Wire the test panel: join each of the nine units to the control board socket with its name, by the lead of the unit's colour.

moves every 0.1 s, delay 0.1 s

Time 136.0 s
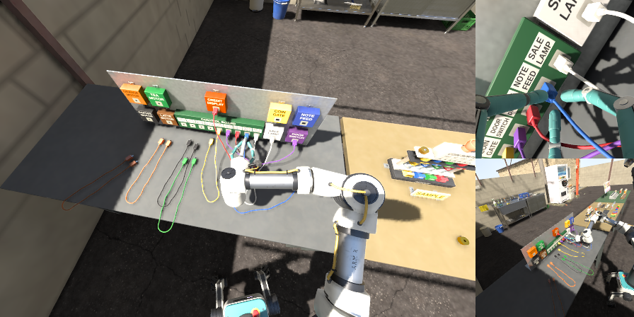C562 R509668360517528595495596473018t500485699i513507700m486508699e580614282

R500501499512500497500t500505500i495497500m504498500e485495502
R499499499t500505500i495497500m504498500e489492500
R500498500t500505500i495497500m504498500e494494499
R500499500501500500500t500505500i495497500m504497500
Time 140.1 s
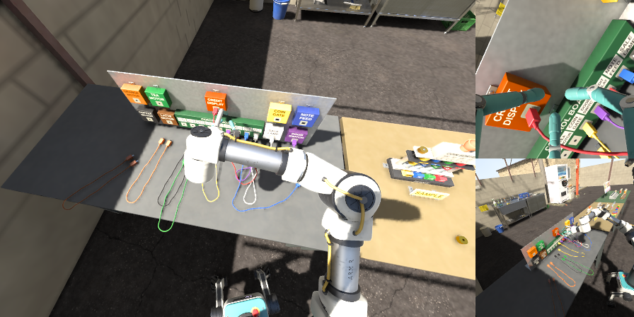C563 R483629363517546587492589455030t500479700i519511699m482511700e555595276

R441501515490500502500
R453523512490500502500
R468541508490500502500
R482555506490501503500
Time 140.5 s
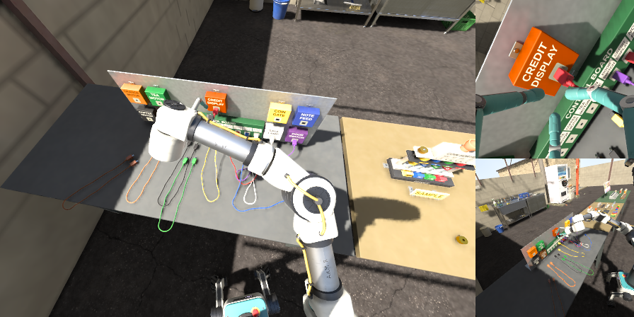C562 R467630367516555582490583445030t500479700i519511699m482511700e539599276

R489561505489501503500
R491563503489500503500
R493562503490500502500
R495560503493500501500
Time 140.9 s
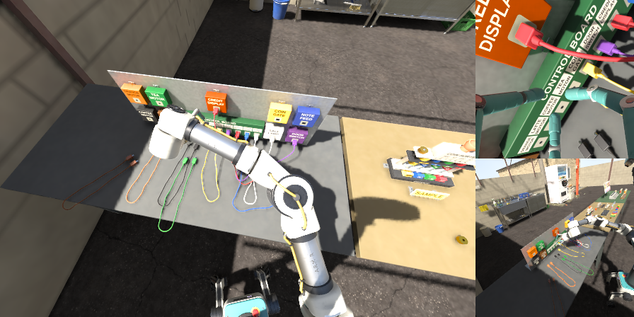C562 R461653369515567573487574434030t500479700i519511699m482511700e533611281

R497555503
R499548502
R501540501
R506529499
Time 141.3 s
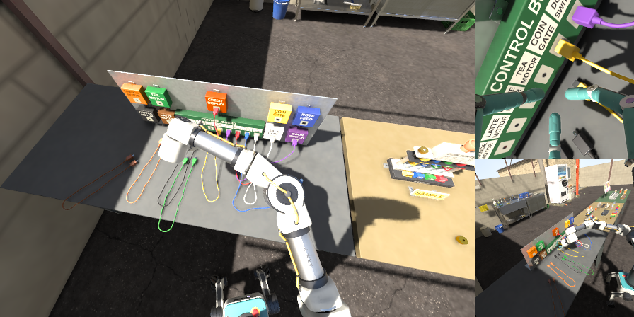C563 R460671370515570569486571431030t500479700i519511699m482511700e532620283

R511519498
R515509497
R516503496
R512501496
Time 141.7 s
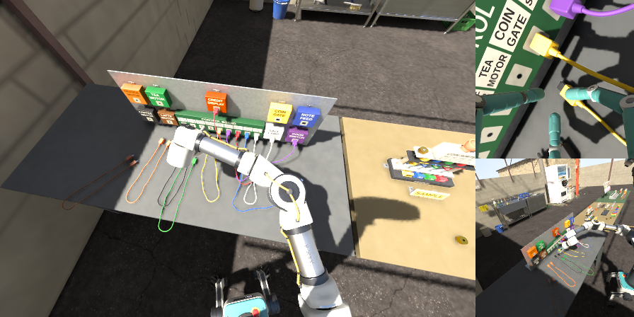C563 R464678370515570570486571431030t500479700i519511699m482511700e537621285

hold
hold
hold
R499504500500502500500
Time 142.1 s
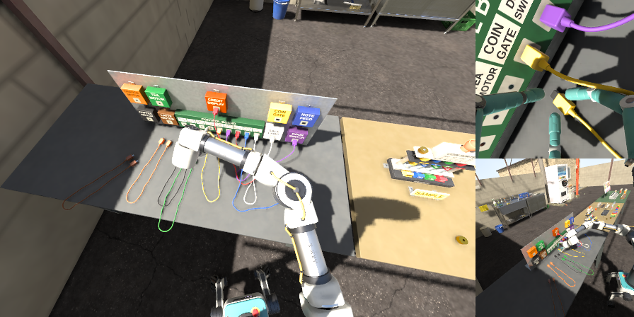C563 R467679369515570570486571431030t500479700i519511699m482511700e539621285

R498510501500503500500
R498514501
R499513501
R500507500
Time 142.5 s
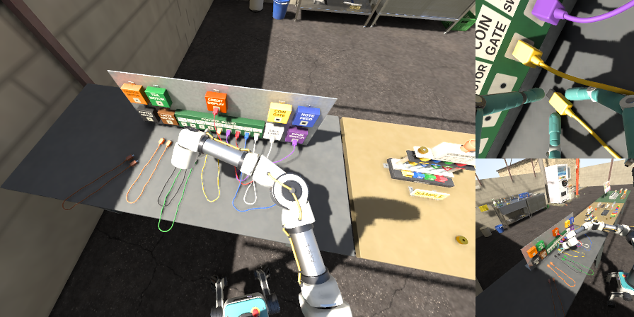C563 R466683370516571569484571431030t500479700i519511699m482510700e537623285

hold
Rm500501500
Rm500502500
hold
Ri500502501m499503500
Rt500505500i496500501m504499501
Ri496499501
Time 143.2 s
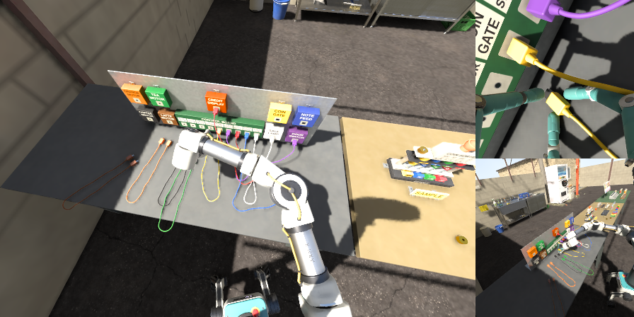C562 R466683370516570569484571431028t500479700i518509699m482509699e537624286

Rt500505500i496499501
R500500499500500500500t500505500i495499500m505499500
Rt500505500i495499500m506498500
Rt500505500i499501500m502501500
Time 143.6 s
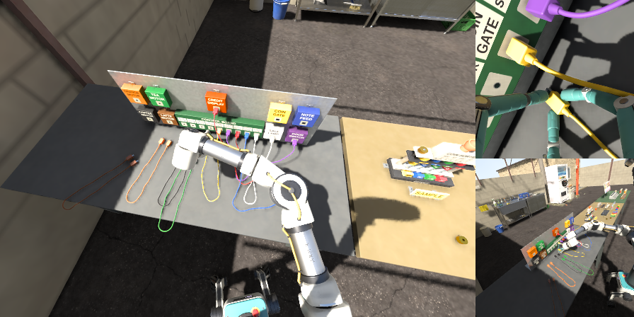C562 R466683370516571569484571431017t500486700i514506700m486506700e537624286

Rt500505500
Rt500505500m501502499
Rt500503499i494498498m507498498
Rt500510496i485493495m516493495
Rt500508497i487494496m514494496
Rt500509496i486494495m515494495
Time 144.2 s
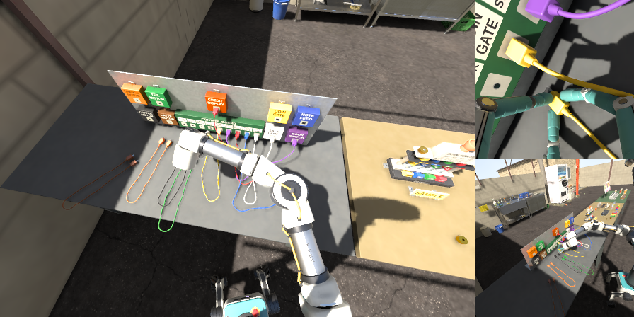C562 R466683370516570569484571431011t500492698i513505700m487505700e537624286

Ri485493495m516493495
Rt500510496i484493494m517492493
Rt500510497i482492494m518492493
Rt500511496i481491493m520491492
Rt500512496i480491492m521490492
Rt500513495i478490491m522490491
R497495499t500514495i477489491m524489490
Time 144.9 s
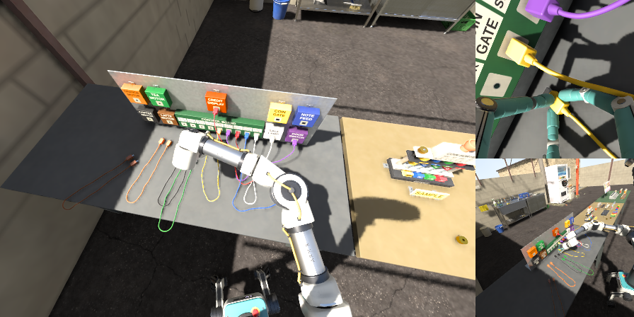C562 R466683370516570569484571431010t500493698i513505700m487504700e537624286

R494488500t500515494i476489489m525488489
R488477496
R484464488
R484453480501500500500
